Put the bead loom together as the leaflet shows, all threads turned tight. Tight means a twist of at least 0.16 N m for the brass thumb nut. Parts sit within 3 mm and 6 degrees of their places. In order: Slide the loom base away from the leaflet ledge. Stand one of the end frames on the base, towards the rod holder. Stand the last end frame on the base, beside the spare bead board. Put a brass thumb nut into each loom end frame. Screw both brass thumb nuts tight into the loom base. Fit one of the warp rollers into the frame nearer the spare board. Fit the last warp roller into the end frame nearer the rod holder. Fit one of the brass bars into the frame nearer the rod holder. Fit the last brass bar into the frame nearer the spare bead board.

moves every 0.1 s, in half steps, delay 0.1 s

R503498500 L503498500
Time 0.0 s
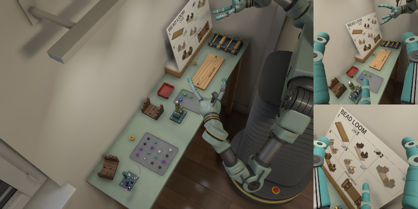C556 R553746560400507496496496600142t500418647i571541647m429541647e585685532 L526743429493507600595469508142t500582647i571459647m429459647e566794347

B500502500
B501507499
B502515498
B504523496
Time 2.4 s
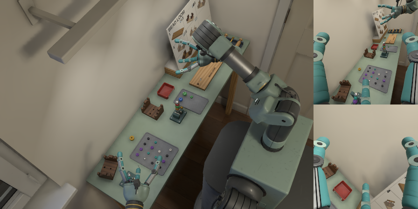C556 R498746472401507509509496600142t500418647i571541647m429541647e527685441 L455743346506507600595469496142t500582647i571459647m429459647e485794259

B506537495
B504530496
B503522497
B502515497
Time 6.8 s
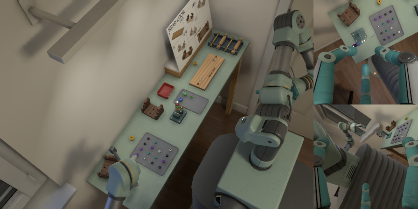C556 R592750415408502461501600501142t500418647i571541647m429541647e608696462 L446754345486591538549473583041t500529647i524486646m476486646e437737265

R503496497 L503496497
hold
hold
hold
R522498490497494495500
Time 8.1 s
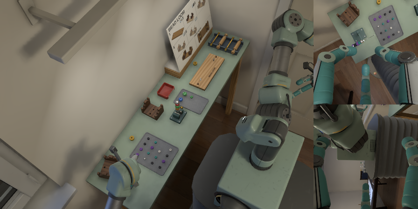C556 R618729402420516443540585467142t500418647i571541647m429541647e606696462 L446754345486591538549473583041t500529647i524486646m475486646e437737265

R489330472429518442500e467498508
R467332490430524437500e467506511
R448336503432528434500e474522515
R426348519438532434500e496556520
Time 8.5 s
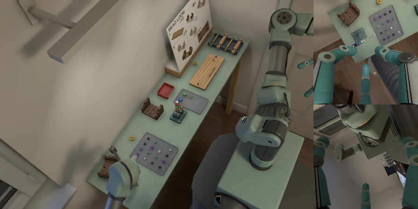C556 R614702399419522445558547433142t500418647i571541647m429541647e601697464 L446754345486591538549473583041t500529647i524486646m475486646e437737265

R406360533445532435500e535588517
R386382547455532438500e553592511
R371402558466528445500e558566500
R361432568478526452500e538532496
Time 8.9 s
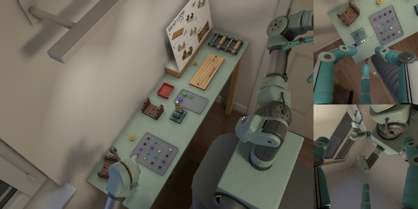C556 R597681406421538451554504416142t500418647i571541647m429541647e608709466 L446754345486591538549473583041t500529647i524486646m475486646e437737265

R354458572488524458500e508510499
R351490575500522463500e488504505
R353516577507522467500
R361546576517520467500
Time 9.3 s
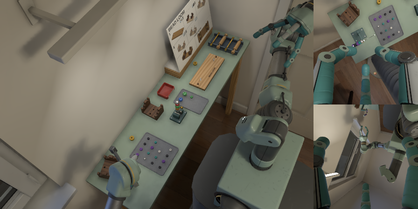C556 R572678419427555459542489410142t500418647i571541647m429541647e608711466 L446754345486591538549473583041t500529647i524486646m475486646e437737265

R373568575524518468500
R385590573532514469500
R395604571536510470500
R405614568539506470500
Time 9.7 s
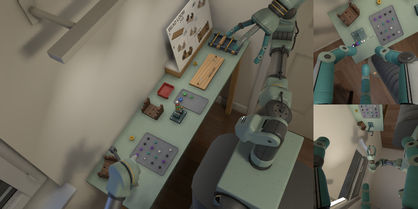C556 R551692433436572475532496405142t500418647i571541647m429541647e607713467 L446754345486591538549473583041t500529647i524486646m475486646e437737265

R410620568542502470500
R415622572542498470500
R418624575543496471500
R421622577542494470500
